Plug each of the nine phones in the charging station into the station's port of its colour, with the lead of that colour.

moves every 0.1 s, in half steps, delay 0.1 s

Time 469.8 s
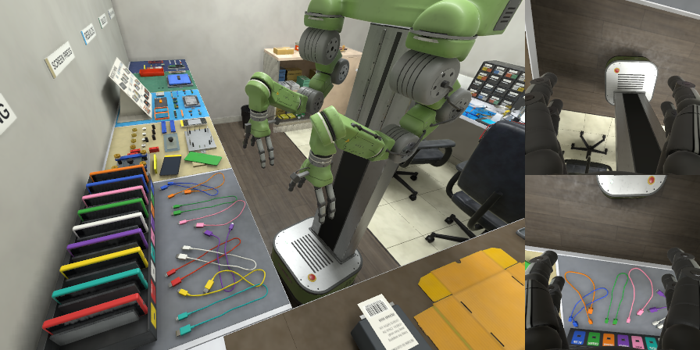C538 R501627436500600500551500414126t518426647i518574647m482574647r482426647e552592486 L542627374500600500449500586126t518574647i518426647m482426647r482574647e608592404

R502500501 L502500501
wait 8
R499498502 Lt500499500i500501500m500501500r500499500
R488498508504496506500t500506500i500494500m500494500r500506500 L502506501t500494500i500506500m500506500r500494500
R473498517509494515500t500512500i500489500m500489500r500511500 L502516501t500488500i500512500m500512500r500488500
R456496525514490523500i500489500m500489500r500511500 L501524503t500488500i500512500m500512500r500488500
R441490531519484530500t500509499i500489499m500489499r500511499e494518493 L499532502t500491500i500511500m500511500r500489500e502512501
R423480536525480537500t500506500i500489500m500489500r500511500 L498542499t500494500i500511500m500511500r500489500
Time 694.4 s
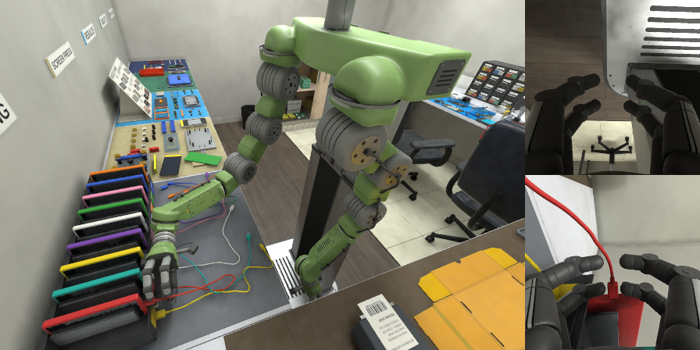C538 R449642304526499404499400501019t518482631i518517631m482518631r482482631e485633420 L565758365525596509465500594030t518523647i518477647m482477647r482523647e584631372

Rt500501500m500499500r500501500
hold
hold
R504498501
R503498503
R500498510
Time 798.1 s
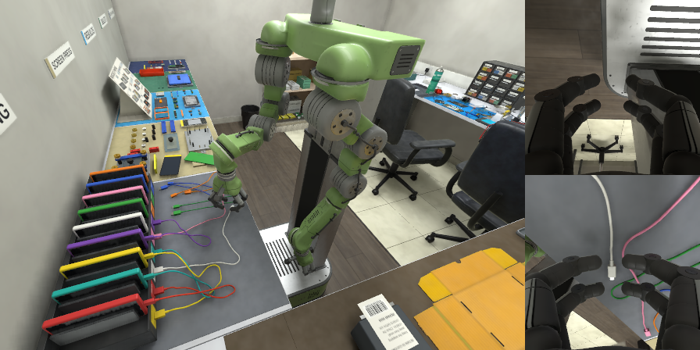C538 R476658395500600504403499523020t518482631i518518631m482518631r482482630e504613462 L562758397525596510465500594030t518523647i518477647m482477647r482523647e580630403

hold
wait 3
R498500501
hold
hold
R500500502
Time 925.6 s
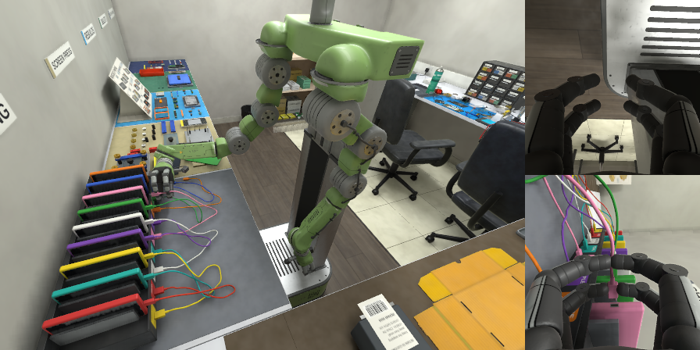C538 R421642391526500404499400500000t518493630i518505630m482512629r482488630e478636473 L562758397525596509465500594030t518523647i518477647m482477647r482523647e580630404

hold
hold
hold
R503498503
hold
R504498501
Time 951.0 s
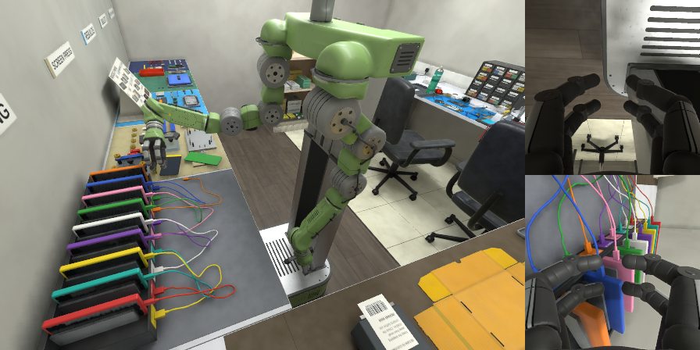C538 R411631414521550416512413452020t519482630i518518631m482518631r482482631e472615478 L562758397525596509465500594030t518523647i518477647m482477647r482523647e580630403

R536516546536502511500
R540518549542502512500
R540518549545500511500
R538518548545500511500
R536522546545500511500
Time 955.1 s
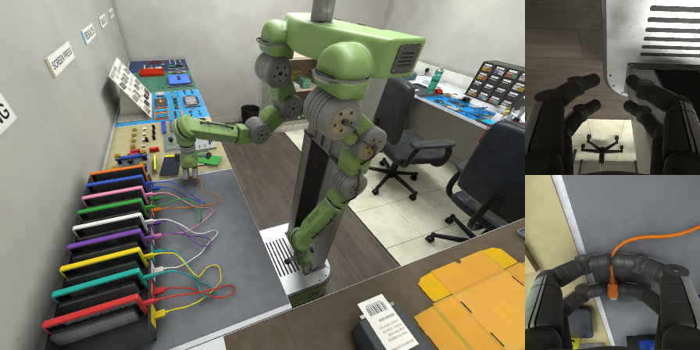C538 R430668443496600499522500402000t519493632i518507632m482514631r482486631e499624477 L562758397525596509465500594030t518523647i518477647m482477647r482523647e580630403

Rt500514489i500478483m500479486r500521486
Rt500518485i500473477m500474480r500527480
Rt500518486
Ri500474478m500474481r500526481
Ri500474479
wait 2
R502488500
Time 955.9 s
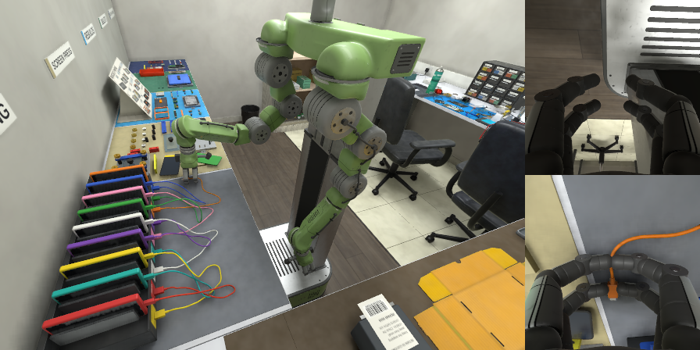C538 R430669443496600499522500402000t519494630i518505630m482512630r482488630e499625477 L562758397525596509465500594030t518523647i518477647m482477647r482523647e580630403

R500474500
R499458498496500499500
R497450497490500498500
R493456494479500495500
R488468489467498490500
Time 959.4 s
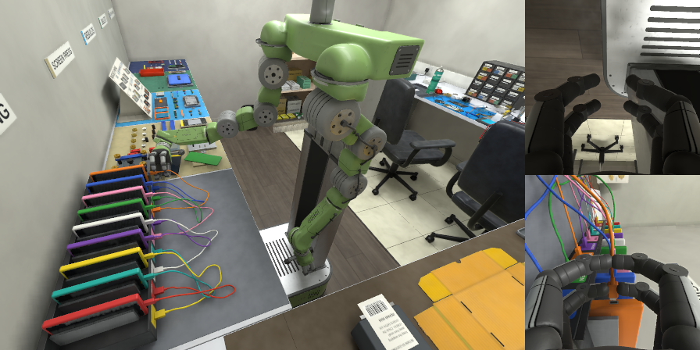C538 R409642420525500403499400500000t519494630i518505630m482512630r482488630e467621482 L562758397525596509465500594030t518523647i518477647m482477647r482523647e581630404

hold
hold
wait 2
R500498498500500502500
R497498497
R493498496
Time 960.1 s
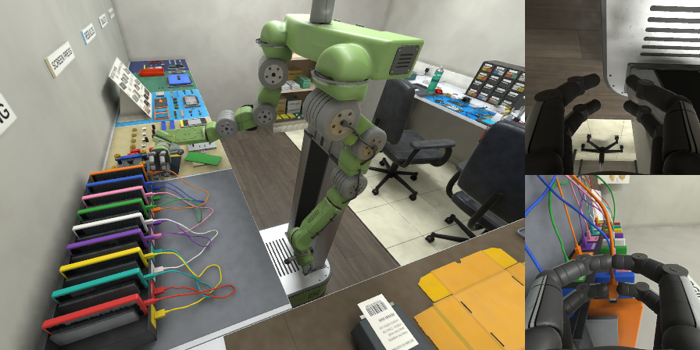C538 R409642419525500403499400500000t519494630i518505630m482512630r482488630e467621482 L562758397525596509465500594030t518523647i518477647m482477647r482523647e581630404

R493500496
R493500496
R491498496
R489498495
R487498495
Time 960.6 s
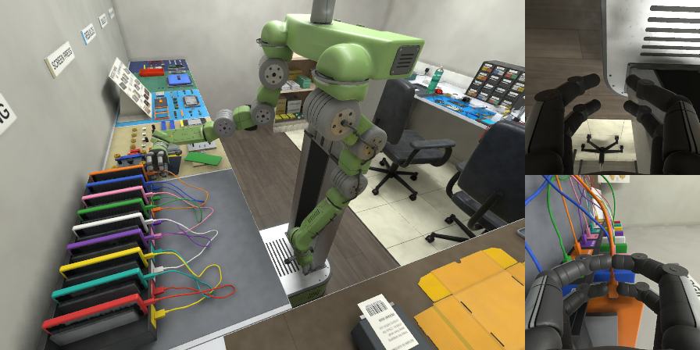C538 R407642419525500403500400500000t519494630i518505630m482512630r482488630e464620482 L562758397525596509465500594030t518523647i518477647m482477647r482523647e581630404

R487498495
R487498495
R485498494
R485498494
hold
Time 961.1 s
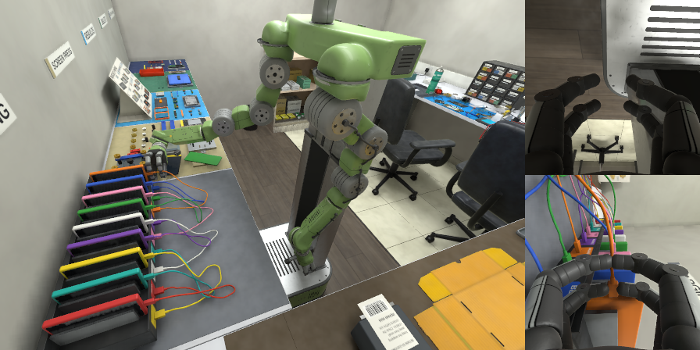C538 R406642419525501403500400499000t519494630i518505630m482512630r482488630e462619482 L563758397525596509465500594030t518523647i518477647m482477647r482523647e581630404

R489498495
R493498496
R497498497
R500498498
hold
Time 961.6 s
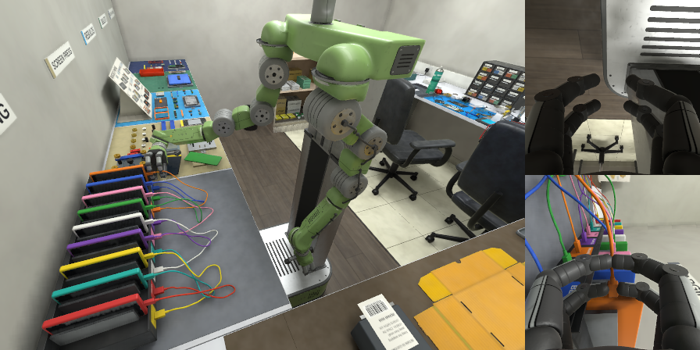C538 R406642419525501403500400499000t519494630i518505630m482512630r482488630e463619482 L562758397525596509465500594030t518523647i518477647m482477647r482523647e581630404

hold
hold
R500500500500500500500
hold
hold
hold
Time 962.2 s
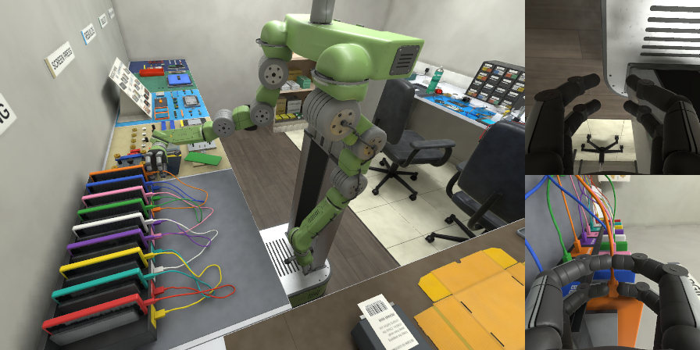C538 R406642419525500403500400500000t519494630i518505630m482512630r482488630e464620482 L562758397525596509465500594030t518523647i518477647m482477647r482523647e581630404

R500500500500500500500
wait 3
Rt499516487i500475479m500475481
R502498500t499509492i500484487m500482488r500518488
R502498499500500498500t500497498i500500496m500495496r500504496
R500498498t500489500i500512500m500505500r500495500
Rt500489501i500514501m500506501r500493501
Rt500489502i500514502m500507501r500493501
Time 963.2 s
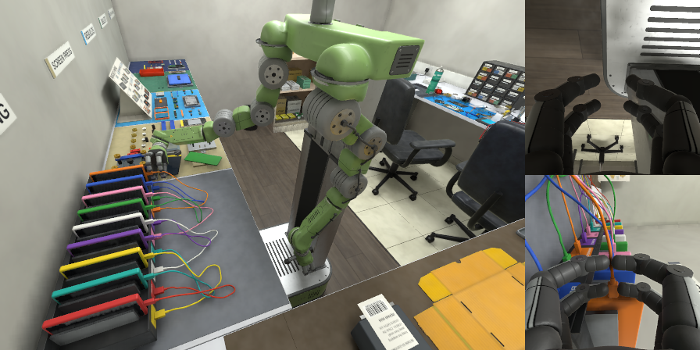C538 R406642419525500403499400499006t519487629i518510629m482514630r482486629e464620482 L562758397525596509465500594030t518523647i518477647m482477647r482523647e581630404

Rt500496501i500506501m500504501r500496501
R502498500i500501500m500501500r500499500
Rt500502500
hold
Rt500501500
R504498501
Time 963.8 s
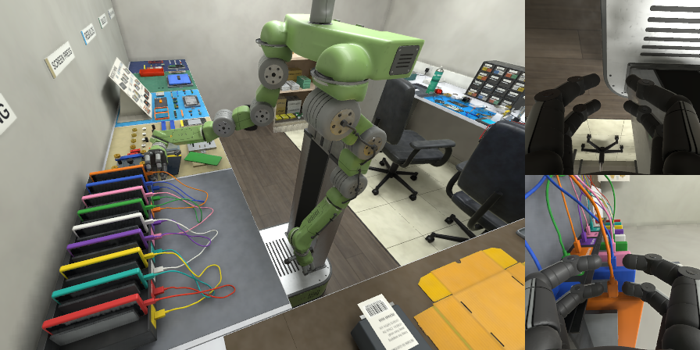C538 R406642418525500403499400499020t519482631i518518630m482518631r482481630e464620482 L562758397525596509465500594030t518523647i518477647m482477647r482523647e581630404

R503498503
R502498509
R499498514
R496496524504500501500
R495490530512500503500
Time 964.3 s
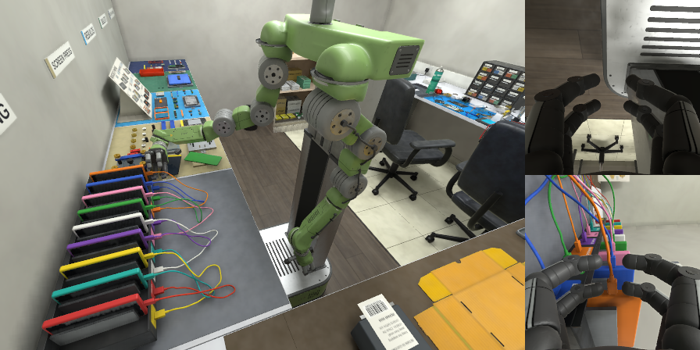C538 R406642421525501403499400499020t519482631i518518630m482518631r482481630e464619482 L562758397525596509465500594030t518523647i518477647m482477647r482523647e581630404

R496480526521500505500
R498472518529500507500
R500468510535498510500
R501466506538498511500
R501466504537500509500
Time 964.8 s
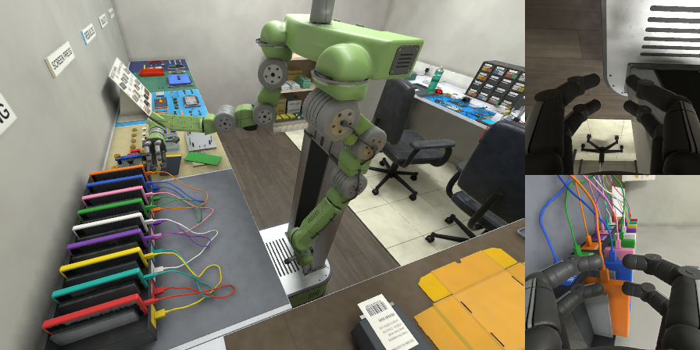C538 R404636426524526407506403475020t519482631i518518630m482518631r482481630e466616484 L562758397525596509465500594030t518523647i518477647m482477647r482523647e581630404

R501470504533500508500
R501478504525498506500
R501486502516498504500
R500492500
hold
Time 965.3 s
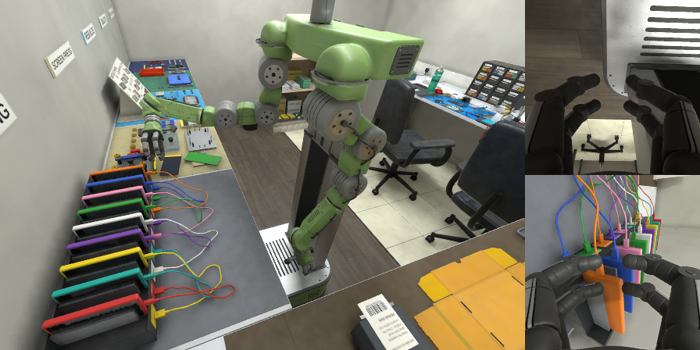C538 R404631428522548415511412453020t519482631i518518630m482518631r482481630e466610482 L562758397525596509465500594030t518523647i518477647m482477647r482523647e581630404

R502498500
hold
R503498503t500496500i500503500m500503500r500497500
R507494512504500501500t500493500i500507500m500507500r500494500
R512490526508500502500r500494500
R520482546513500505500
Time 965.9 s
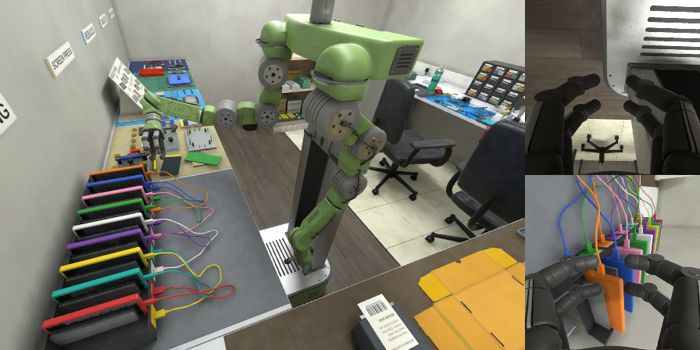C538 R405630429522550416512413451029t519477631i518522630m482522631r482478630e467609483 L562758397525596509465500594030t518523647i518477647m482477647r482523647e581630404

R526476564517500506500
R530472573519500505500
R529474569520498503500
R521480550516498502500
R513488532510498502500
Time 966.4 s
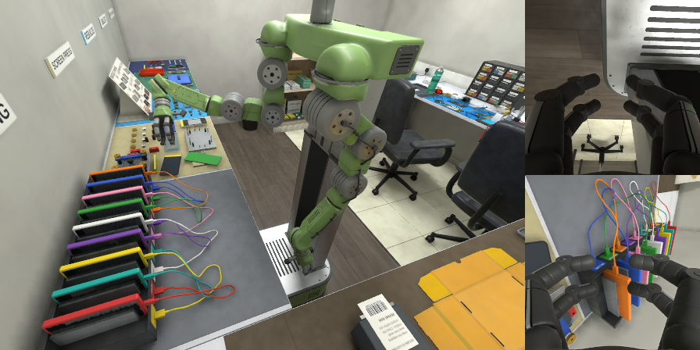C538 R411625447519563425515423438034t519475631i518525630m482525631r482475630e473602487 L562758397525596509465500594030t518523647i518477647m482477647r482523647e581630404

hold
hold
hold
R502498500
hold
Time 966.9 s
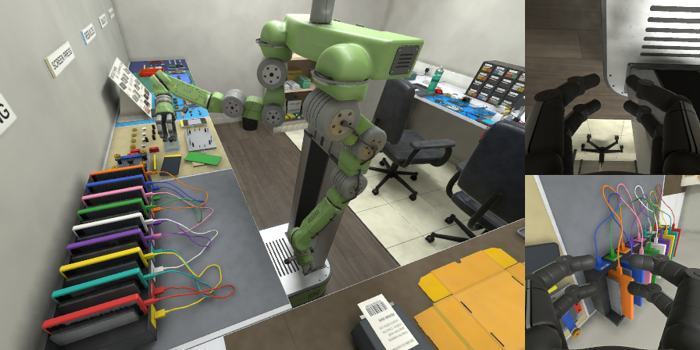C538 R412624449519566427516424436034t519475631i518525630m482525631r482475630e475599487 L562758397525596509465500594030t518523647i518477647m482477647r482523647e581630404

hold
hold
hold
hold
hold
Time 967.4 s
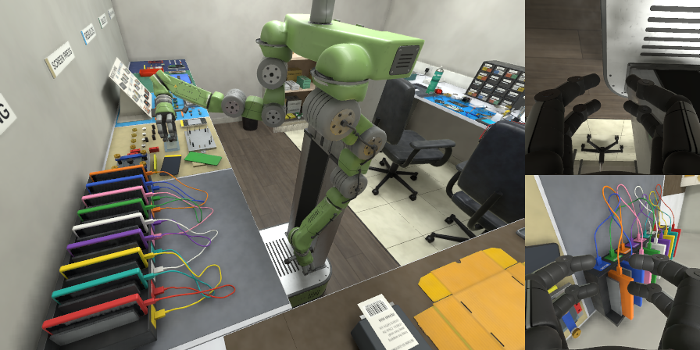C538 R412624449519565427516424436034t519475631i518525630m482525631r482475630e475599487 L562758397525596509465500594030t518523647i518477647m482477647r482523647e581630404

hold
hold
hold
hold
hold
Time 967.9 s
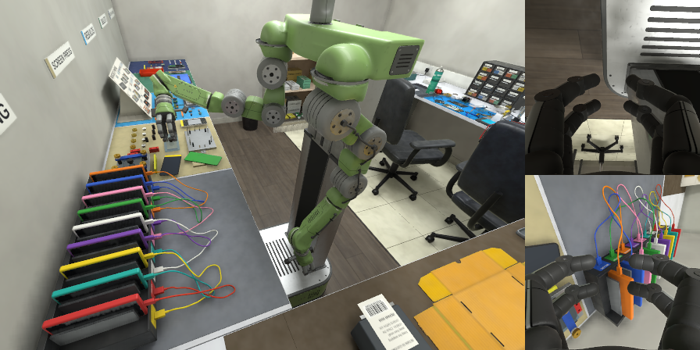C538 R412624449519566427516424436034t519475631i518525630m482525631r482475630e475599487 L562758397525596509465500594030t518523647i518477647m482477647r482523647e581630404

done
